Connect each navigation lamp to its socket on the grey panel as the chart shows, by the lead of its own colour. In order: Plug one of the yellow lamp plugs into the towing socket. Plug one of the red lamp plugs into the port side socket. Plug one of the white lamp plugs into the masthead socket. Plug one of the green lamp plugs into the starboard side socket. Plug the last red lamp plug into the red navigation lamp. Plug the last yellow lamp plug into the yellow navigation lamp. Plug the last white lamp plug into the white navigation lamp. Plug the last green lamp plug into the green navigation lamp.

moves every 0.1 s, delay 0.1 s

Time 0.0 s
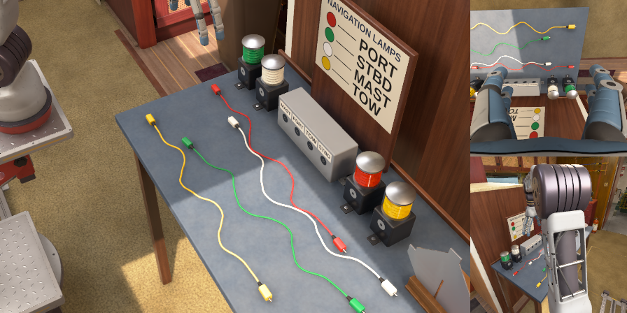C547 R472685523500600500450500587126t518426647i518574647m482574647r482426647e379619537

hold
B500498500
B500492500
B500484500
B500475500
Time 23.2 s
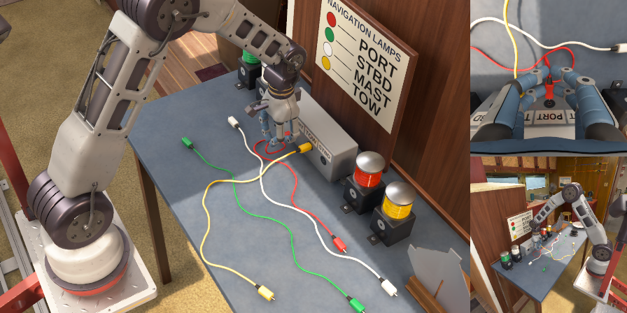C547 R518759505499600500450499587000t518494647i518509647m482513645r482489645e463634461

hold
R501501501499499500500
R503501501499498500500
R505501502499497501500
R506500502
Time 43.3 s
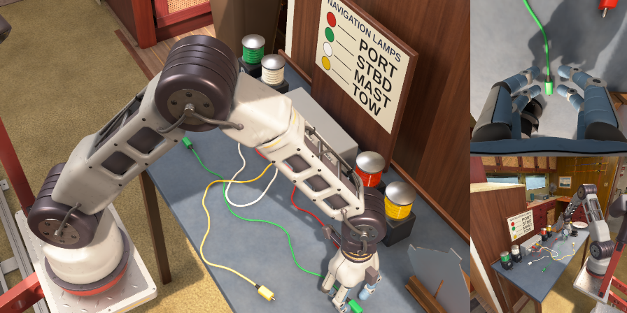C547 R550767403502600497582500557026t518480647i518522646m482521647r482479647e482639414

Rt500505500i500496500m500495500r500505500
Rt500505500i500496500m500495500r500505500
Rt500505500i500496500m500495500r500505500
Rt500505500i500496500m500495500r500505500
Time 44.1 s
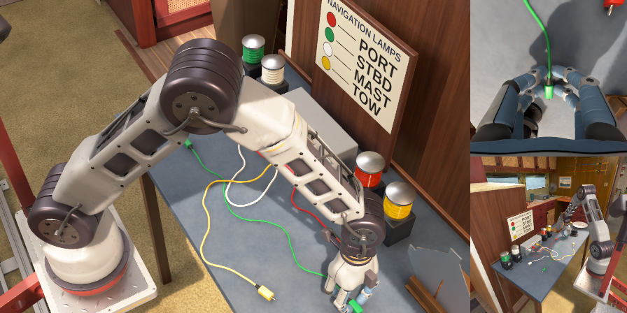C547 R550769403502600497582500557004t518493647i518512646m482515647r482485647e483639414

Rt500505500i500495500
Rt500506499i500494500
Rt500504499i500493499
Rt500509495i500489495m500492497r500508497
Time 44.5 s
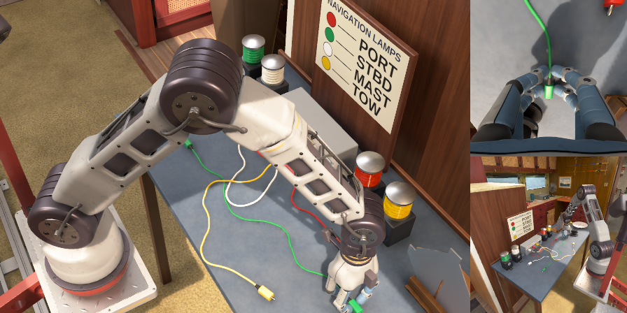C547 R550769403502600497582500557001t518494648i518511648m482515647r482485646e483639414

Rt500522488i500472484m500474488r500525488
Rt500532479i500459471m500461476r500538476
Rt500535476i500455466m500458471r500541472
hold
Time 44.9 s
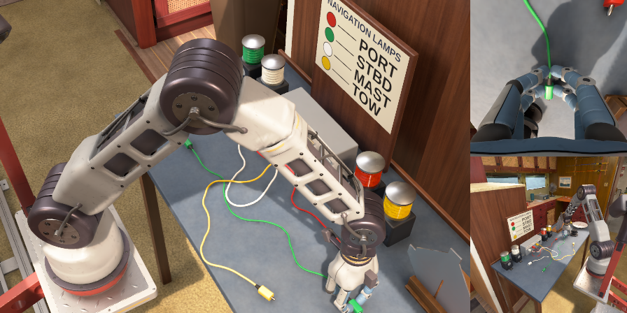C547 R550769403502600497582500557000t518495648i518511648m482513646r482488645e483639414

R500498501
R499490504500499500500
R498479508500497500500
R496469517500488500500
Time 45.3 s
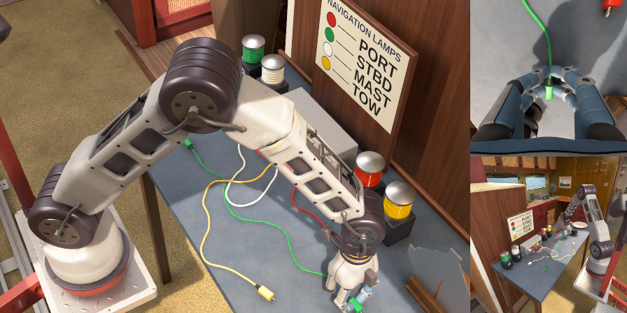C547 R549768403502600497582500557000t518496648i518509647m482513646r482488645e482639414

R493464527500479500500
R488467540500474501500
R485475549501472501500
R484486555501470501500
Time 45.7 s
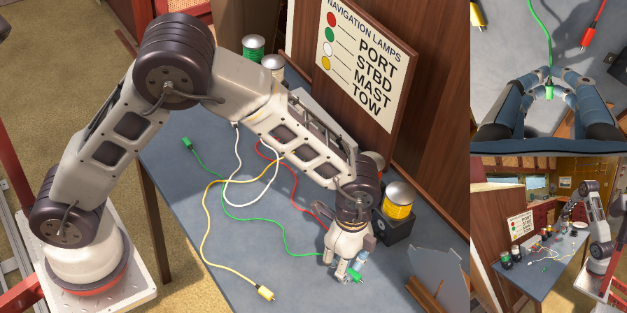C547 R546754414503600497564500576000t518496648i518509647m482513646r482488645e472631420

R483493556501470501500
R483498558500470501500
R482499557500470501500
R482501558501470501500
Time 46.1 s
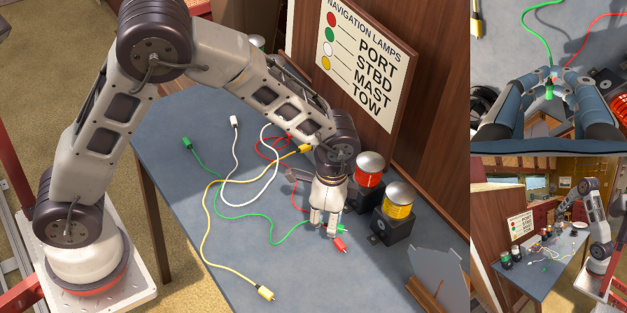C547 R539750438503600499526500597000t518496648i518509647m482513646r482488645e465627430

R483501558501471501500
R486503558500471501500
R489506557500471501500
R495512549500474501500
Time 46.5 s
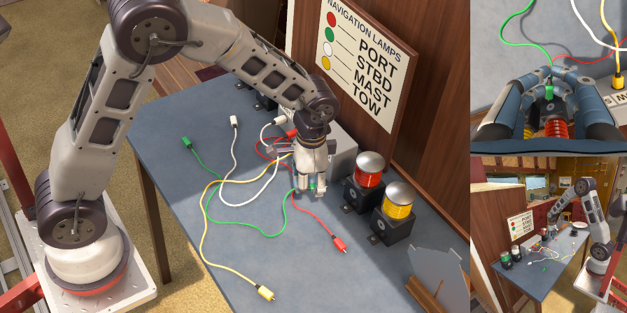C547 R530751465502600499477501597000t518496648i518509647m482513646r482488645e462627442

R501516539500479501500
R507517526501486501500
R509515516501493501500
R507509507
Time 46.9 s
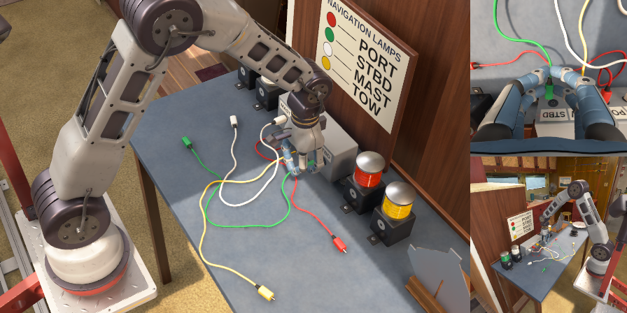C547 R530757480500600499453501588000t518496648i518509647m482513646r482488645e467631449

hold
hold
hold
hold
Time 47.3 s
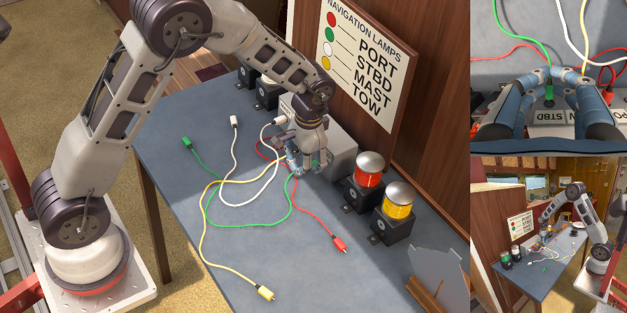C547 R532759481500600500451500587000t518496648i518509647m482513646r482488645e469633450

R501499499500497500500
R503499499498494502500
R505499500498493503500
R505500502
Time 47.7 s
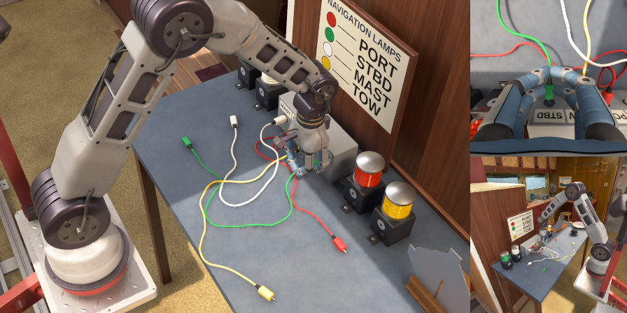C547 R533759481498600498445500584000t518496648i518509647m482513646r482488645e470634451

R505500502
R505500503
R505500503
R506499503
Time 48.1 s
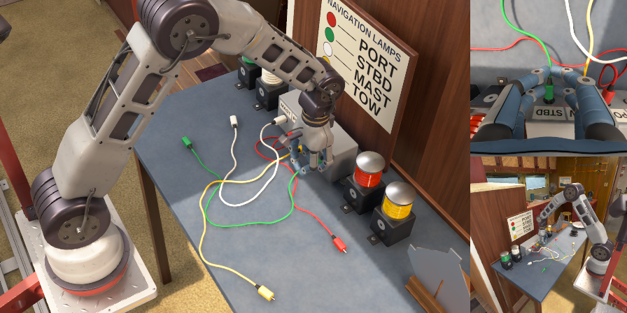C547 R535759482497600498444500583000t518496648i518509647m482513646r482488645e472635451

R507499503
R507499504
R508500504
R509499505
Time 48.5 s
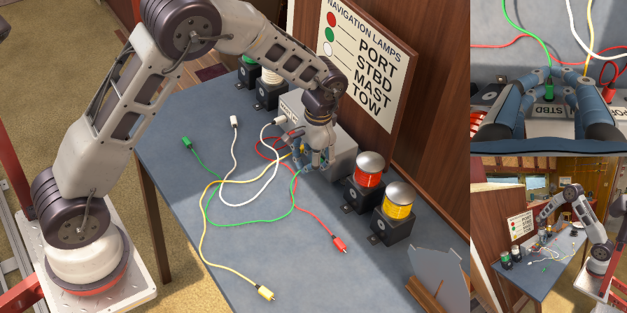C547 R536759483496600497444500583000t518496648i518509647m482513646r482488645e473636452

R509499504
R510499505
R512499506
R500500500500500500500r500539473
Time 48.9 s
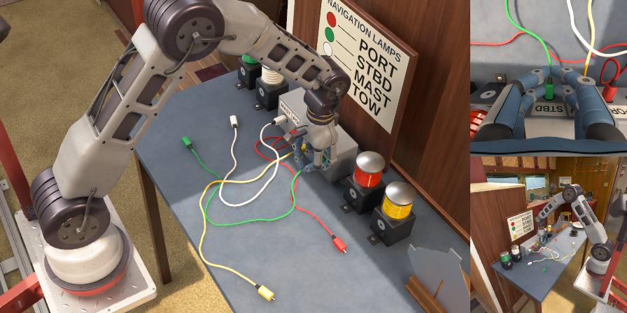C547 R537759483495600497444500583000t518496648i518509647m482513646r482489645e474637452

R500499500500500499500
hold
hold
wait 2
R500499499501500499500
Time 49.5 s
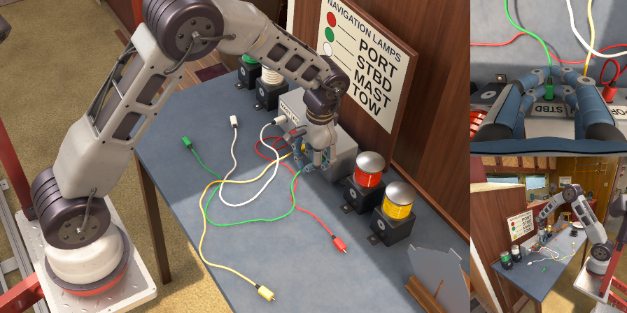C547 R536759483496600497444500583000t518496648i518509647m482513646r482488645e473637452

R499499498
R498499499
hold
R499499499
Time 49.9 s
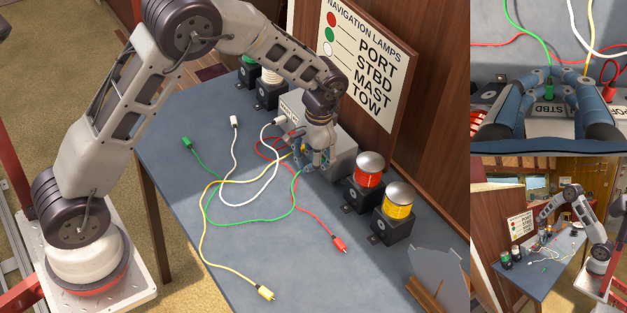C547 R536759483497600498444500583000t518496648i518509647m482513646r482488645e473636452

hold
Rt500532477i500457468m500459473
Rt500521485i500468479m500469482r500529483
R500499500t500498495i500494494m500492495r500506496
Rt500481499i500514499m500510500r500488501
R499498499500501499500t500480500i500519501m500513501r500485502
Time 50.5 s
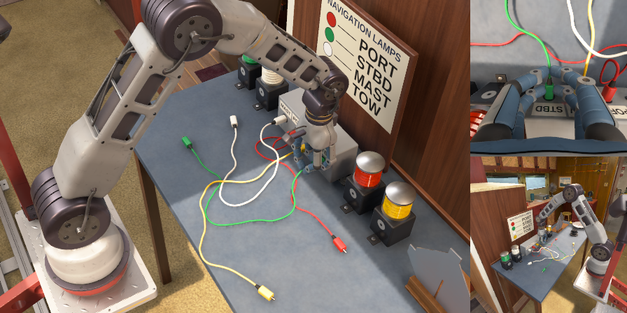C547 R536759483497600498444500583000t518493647i518508646m482514646r482488645e473636452

R493493495500503499500t500482501i500520502m500514501r500485501
R487489491500507500500t500494500i500509501m500507501r500493501
R484484486500515500500i500502500m500502500r500499500
R485482481501523499500t500501500
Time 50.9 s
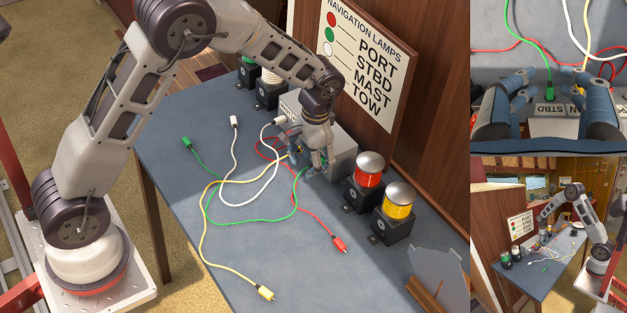C547 R533755481497600498451500587038t518473646i518527646m482527646r482473647e468632449

R489481475501528499500m500499500
R495484470500530499500
R504488468500531499500
R511492467500532498500
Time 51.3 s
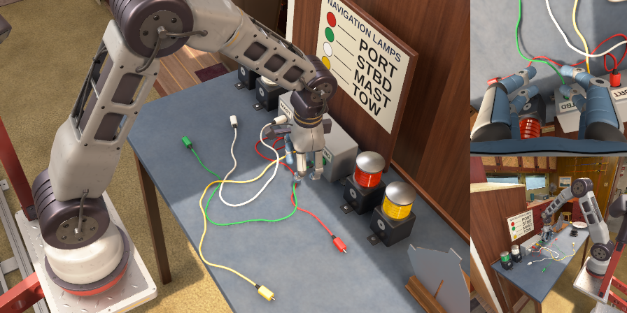C547 R530748469499600500490500599037t518473646i518527646m482526646r482474647e461627441

R516497467500532499500
R519500468499531499500
R521505470499531499500
R519509471499531498500
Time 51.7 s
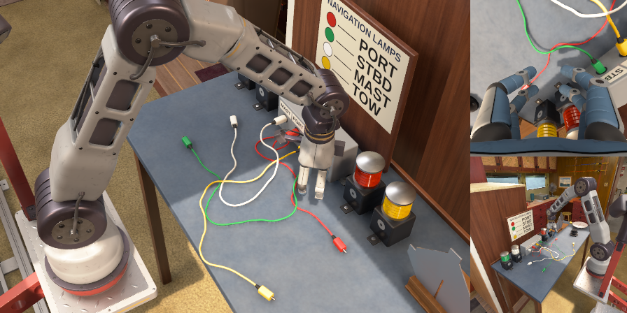C547 R536747457500600500530500595037t518473646i518527646m482526646r482474647e463627437

R517515472499531498500
R515519474499531498500
R512522479499528499500
R507521484499523499500
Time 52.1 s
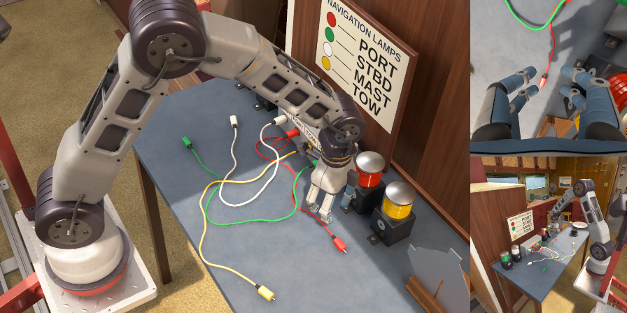C547 R544754445502600498573500568037t518473646i518527646m482526646r482474647e472632433

R504519490499516499500
R502515493499509500500
R501509497499504500500
hold
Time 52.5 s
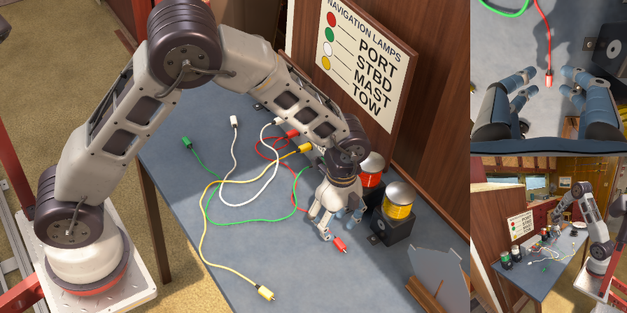C547 R546760441502600497585500552037t518473646i518527646m482526646r482474647e476634432

hold
hold
hold
R501506500501503500500t500503500i500497500m500497500r500504500
R501513501501505500500t500505500i500496500m500495500r500505500
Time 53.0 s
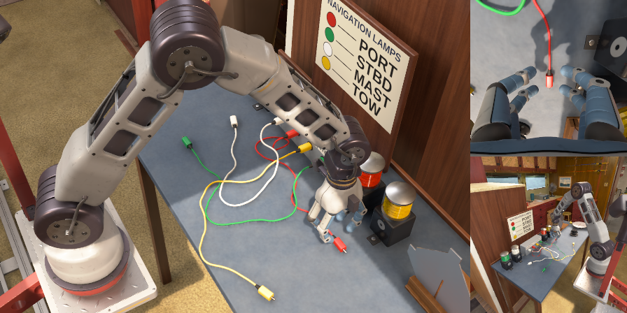C547 R546761440502600496586500551037t518473646i518527646m482526646r482474647e476634433

R501517501i500496500r500505500
R500516501t500505500i500496500m500495500r500505500
R500513501t500505500i500496500m500495500r500505500
R500507501t500505500i500496500m500495500r500505500
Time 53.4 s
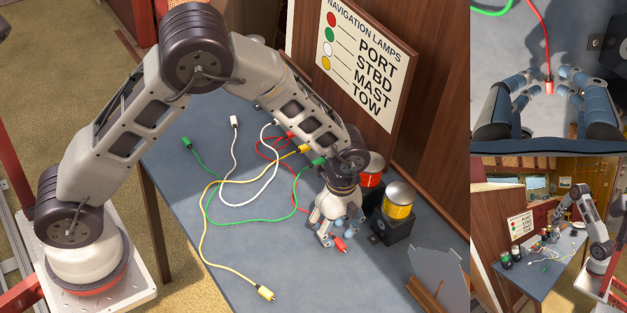C547 R546767441502600497588500547027t518479646i518522646m482521646r482479647e480637433

R500503500t500505500i500496500m500495500r500505500
Rt500505500i500496500m500495500r500505500
Rt500504500i500496500m500495500r500505500
Rt500504500i500496500m500495500r500502500
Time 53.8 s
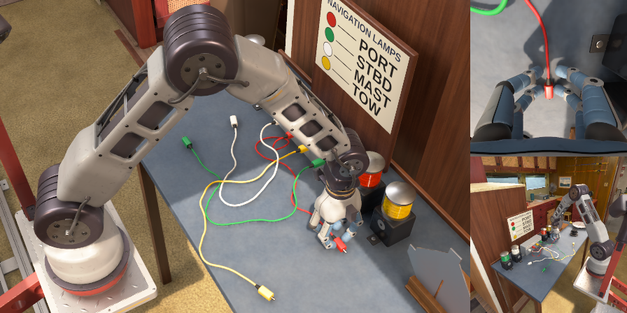C547 R546769441502600497588500547014t518486646i518517646m482515647r482485647e481638433

Rt500504500i500496500m500500499r500500499
Rt500504500i500496500m500501499
Rt500504500i500496500
Rt500504500i500496500
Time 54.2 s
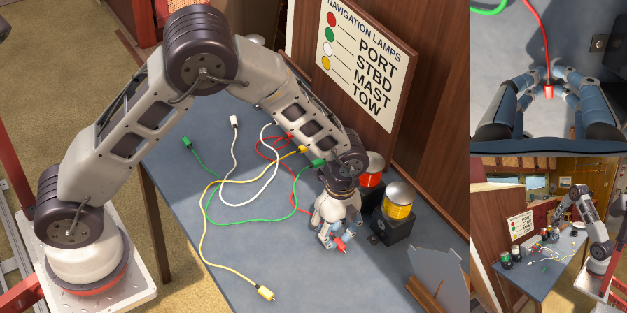C547 R546769441502600497588500547005t518491646i518512646m482515646r482485647e481638433

Rt500505500i500495500
Rt500505500i500495500
Rt500506499i500494499
Rt500506499i500493499
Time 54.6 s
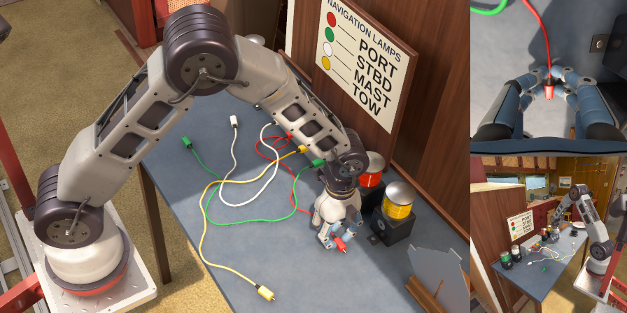C547 R546769441502600497588500547001t518494648i518511648m482516646r482485646e481638433

Rt500508497i500489496m500493498r500507498
Rt500520489i500472485m500475489r500524489
Rt500531479i500458470m500461476r500538476
Rt500534475i500454464m500458471r500541471
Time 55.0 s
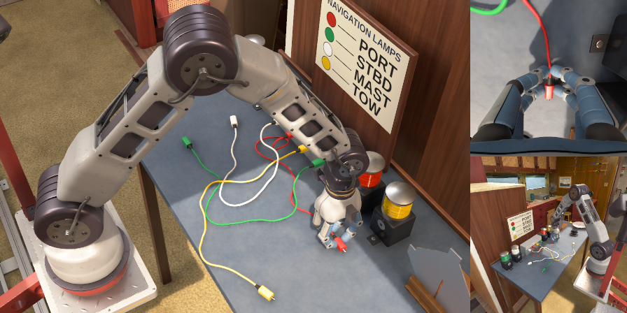C547 R546769441502600497588500547000t518495648i518510648m482514646r482488646e481638433

Rt500533476m500459472r500540472
Ri500454465
hold
hold
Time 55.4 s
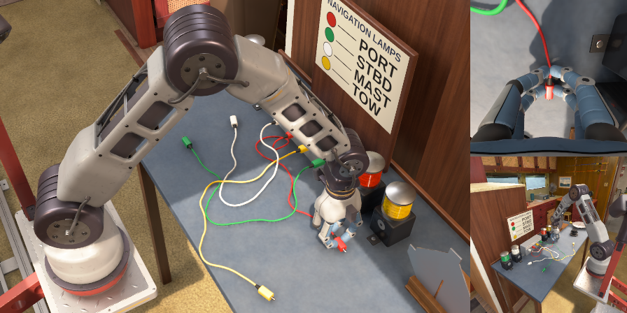C547 R546769441502600497588500547000t518496647i518509647m482513646r482489645e481638433

hold
R500498500
R500494501500496500500
R500490503500491500500
R500488504500483500500
R500486504501476501500
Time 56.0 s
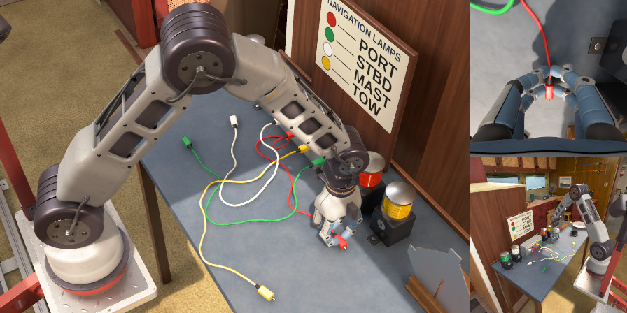C547 R546767441502600497585500553000t518496647i518509647m482513646r482489645e480637433

R499485504501472501500
R499484504500470501500
R498484505500469501500
R498485506500468501500
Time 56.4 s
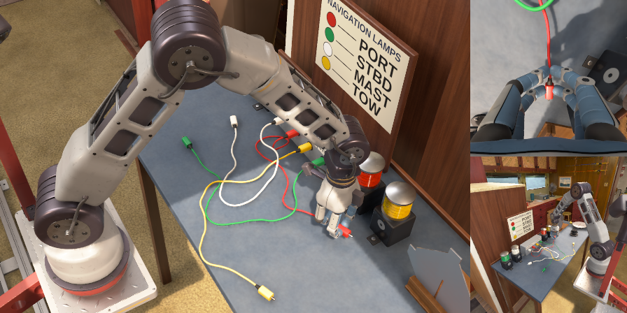C547 R546761443502600498559500581000t518496647i518509647m482513646r482489645e476634433

R497486507501468501500
R496486509501469501500
R494489510500469501500
R492494512500468500500
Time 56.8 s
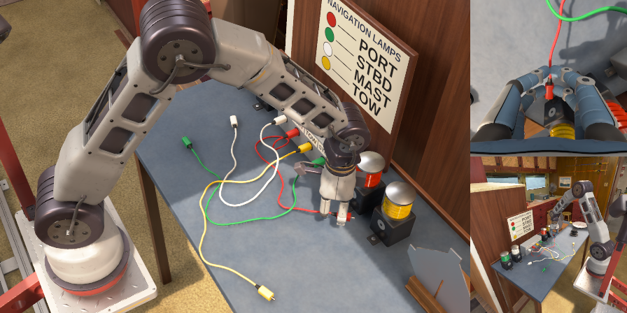C547 R545755446501600500516500599000t518496647i518509647m482513646r482489645e472632433

R494500513500468500500
R497504514500469501500
R502507512500473501500
R505507509500478501500
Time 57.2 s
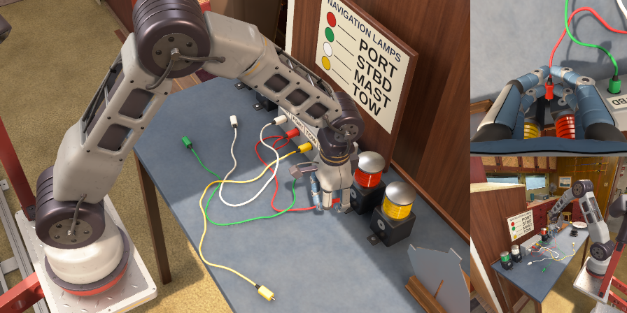C547 R542754452500600500470500595000t518496647i518509647m482513646r482489645e471631436

R509510509500487500500
R511512509500495500500
R508508506
hold
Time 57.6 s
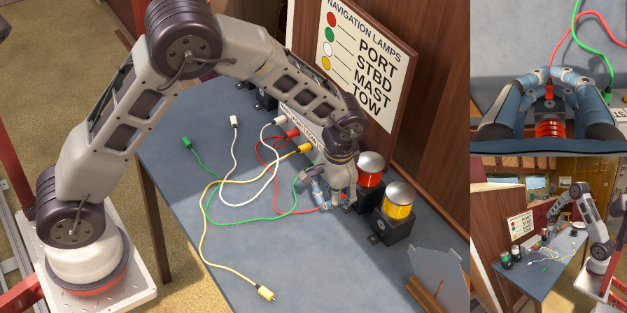C547 R545758456500600500451500587000t518496647i518509647m482513646r482489645e475634438

hold
hold
hold
R502500499499498500500
R504500499499495501500
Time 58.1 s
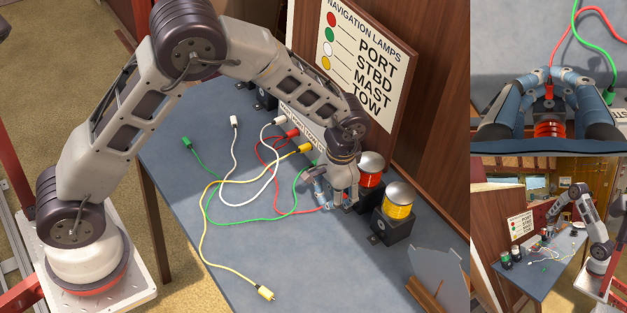C547 R546759456500600500451500587000t518496647i518509647m482513646r482489645e476635438

R505500501499494501500
R505500502499496501500
R505500502
R505500502
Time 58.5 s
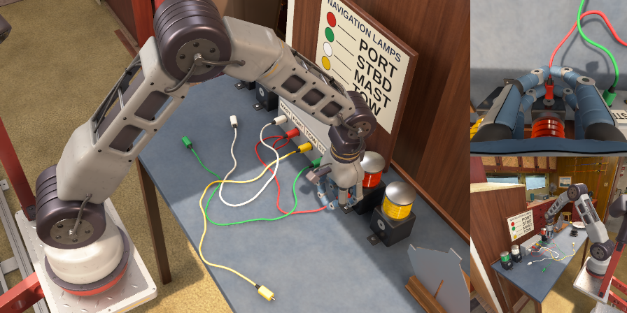C547 R548759457499600499445500583000t518496647i518509647m482513646r482489645e478636439

R505500503
R506500503
R507500503
R507499504
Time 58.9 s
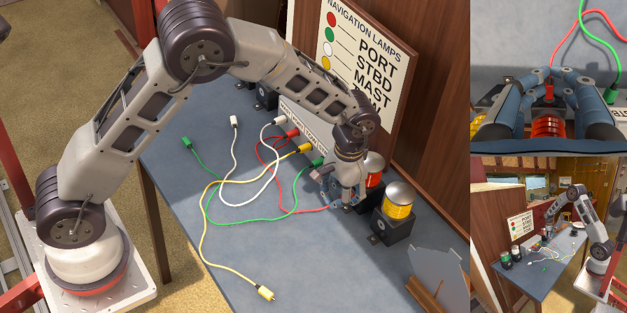C547 R550759457498600498445500583000t518496647i518509647m482514646r482489645e479638440

R508500504
R509500504
R510500505
R511499506r500539473
